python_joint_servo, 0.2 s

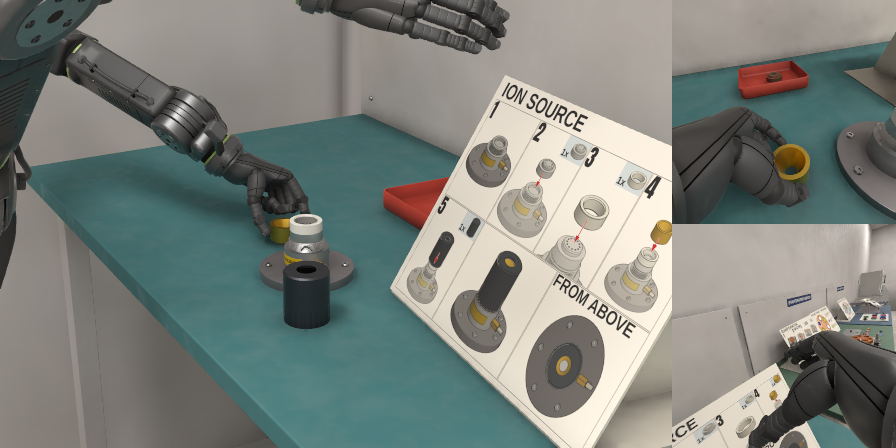R joints -6 131 31 127 62 -71 148, 514 -285 388, 80 16 -58, 36 -90 24, 81, tips 13 -10 103, 18 89 104, 3 90 105, -11 90 102, -24 88 86. L joints 92 67 -115 119 39 -29 103, 514 185 23, 8 -58 -81, -99 -15 0, 32, tips 12 -9 105, 13 -70 106, 5 -36 62, -8 -34 55, -18 -33 50. Torso joints 663. Base. Camera 47 -1139 575, 35 86 -37, 92 -38 0
right.servo_j([-0.104, 2.294, 0.545, 2.210, 1.090, -1.238, 2.589])
right.gripper.move(0.081)
right.move_thumb(0.013, -0.010, 0.103)
right.move_index(0.018, 0.089, 0.104)
right.move_middle(0.003, 0.090, 0.105)
right.move_ring(-0.011, 0.090, 0.102)
right.move_little(-0.024, 0.088, 0.086)
left.servo_j([1.607, 1.172, -2.000, 2.071, 0.688, -0.499, 1.793])
left.gripper.move(0.032)
left.move_thumb(0.012, -0.009, 0.105)
left.move_index(0.013, -0.070, 0.106)
left.move_middle(0.005, -0.036, 0.062)
left.move_ring(-0.008, -0.034, 0.055)
left.move_little(-0.018, -0.033, 0.050)
torso.move(0.663)
base.move(0.000, 0.000, 0.000)

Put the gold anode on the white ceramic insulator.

left.gripper.move(0.028)
left.move_thumb(0.012, -0.014, 0.105)
left.move_index(0.013, -0.066, 0.106)
left.move_middle(0.005, -0.036, 0.063)
left.move_ring(-0.008, -0.034, 0.056)
